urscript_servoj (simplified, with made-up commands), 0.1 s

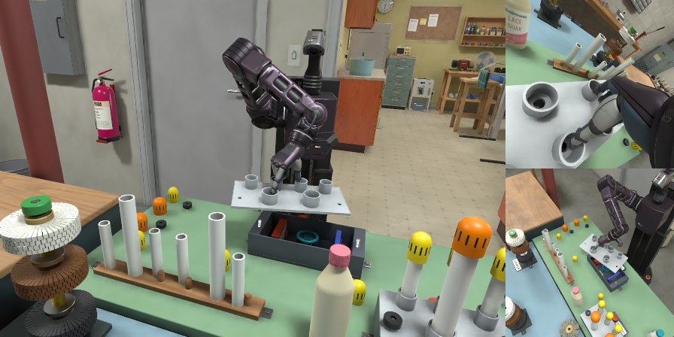R joints 135 16 -130 116 94 -78 133, 461 -85 1076, -1 0 -100, 67 -74 0, 55, tips 11 -7 104, 13 84 105, 6 37 53, -9 35 48, -18 34 43. Torso joints 676. Base. Camera 1281 -122 1451, -93 -6 -37, -8 100 3
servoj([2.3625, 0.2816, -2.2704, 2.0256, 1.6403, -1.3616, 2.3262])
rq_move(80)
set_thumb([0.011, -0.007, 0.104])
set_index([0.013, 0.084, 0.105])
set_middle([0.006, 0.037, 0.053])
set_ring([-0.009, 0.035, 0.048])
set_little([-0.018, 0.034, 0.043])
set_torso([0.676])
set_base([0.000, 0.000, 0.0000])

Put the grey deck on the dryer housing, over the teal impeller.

servoj([2.3143, 0.0792, -2.3115, 1.8672, 1.7926, -1.3493, 2.4660])
rq_move(128)
set_thumb([0.013, 0.023, 0.106])
set_index([0.014, 0.054, 0.107])
set_ring([-0.009, 0.035, 0.047])
set_base([0.000, 0.000, 0.0001])
